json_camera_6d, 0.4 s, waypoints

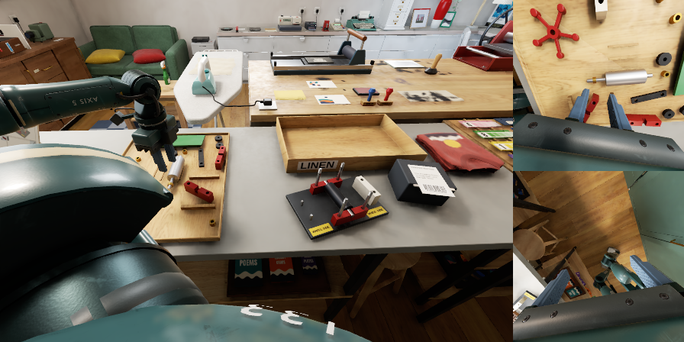R 463 244 79, -1 75 66, -16 65 -74, 110. L -249 -24 600, -1 75 66, 28 -64 72, 34. Base. Head 41 42. Camera 1328, 0 -74 -67
{"right": {"position": [0.463, 0.244, 0.079], "rotation": [0.986, 0.114, -0.119, -0.164, 0.650, -0.742], "gripper": 0.110}, "left": {"position": [-0.249, -0.024, 0.600], "rotation": [-0.961, -0.192, 0.199, 0.276, -0.636, 0.720], "gripper": 0.034}, "base": [0.000, 0.000, 0.000], "head": [0.721, 0.735]}

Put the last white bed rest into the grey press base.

{"right": {"position": [0.463, 0.245, 0.080], "rotation": [0.986, 0.114, -0.119, -0.164, 0.650, -0.742], "gripper": 0.110}, "left": {"position": [-0.405, -0.010, 0.622], "rotation": [-1.000, -0.017, -0.003, 0.009, -0.665, 0.747], "gripper": 0.034}, "base": [0.000, 0.000, 0.000], "head": [0.720, 0.735]}
